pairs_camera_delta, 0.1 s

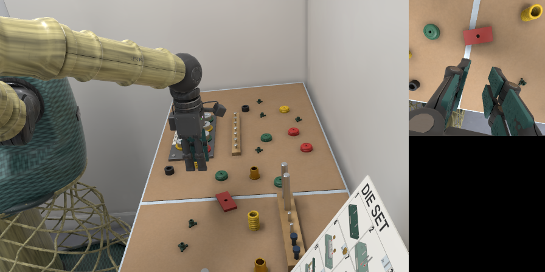R -18 59 972, 13 86 50, -14 51 -85, 30. Base. Camera 676, -13 -86 -49

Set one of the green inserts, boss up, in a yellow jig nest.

position x=-3 y=+25 z=-15 rotation rx=-0.2 ry=+1.6 rz=+1.2 | base forward=+0 left=+0 turn_left=+0.0
